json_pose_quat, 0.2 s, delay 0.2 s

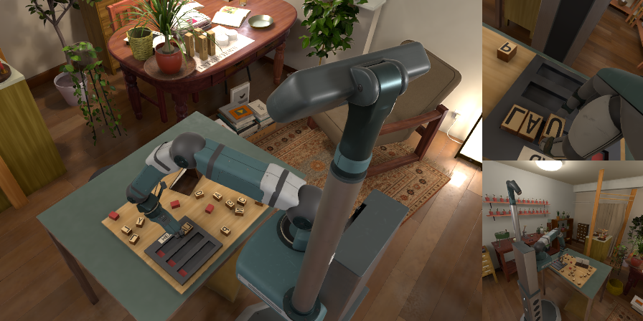R 487 117 65, 9 -28 -96, -99 7 -12, 18, tips 16 23 125, 15 69 126, 7 43 68. Base. Camera -179 559 1247, 45 -53 -72, -75 -66 3
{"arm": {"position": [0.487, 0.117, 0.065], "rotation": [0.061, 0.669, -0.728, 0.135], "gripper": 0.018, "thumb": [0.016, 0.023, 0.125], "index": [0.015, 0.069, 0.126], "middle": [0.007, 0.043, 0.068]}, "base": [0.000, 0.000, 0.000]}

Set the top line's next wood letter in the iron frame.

{"arm": {"position": [0.485, 0.115, 0.050], "rotation": [0.076, 0.661, -0.734, 0.138], "gripper": 0.003, "thumb": [0.017, 0.029, 0.124], "index": [0.016, 0.062, 0.125], "middle": [0.006, 0.043, 0.068]}}
